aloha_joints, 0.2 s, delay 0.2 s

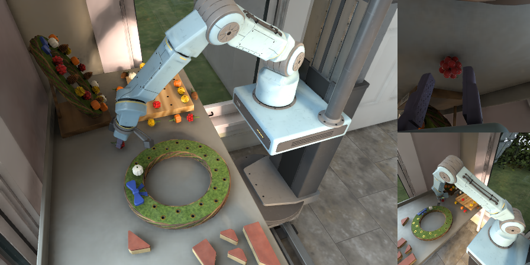R joints -26 52 -26 96 10 23 25, 661 50 40, 31 -20 -93, 54 84 0, 38. Torso joints 508. Base. Camera 644 758 724, -25 -68 -69, -94 34 0
[-0.462, 0.900, -0.460, 1.679, 0.167, 0.407, 0.434, 0.53, 0.508, 0.000, 0.000, 0.000]

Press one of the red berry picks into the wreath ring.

[-0.430, 0.941, -0.435, 1.652, 0.182, 0.383, 0.432, 0.53, 0.508, 0.000, 0.000, 0.000]
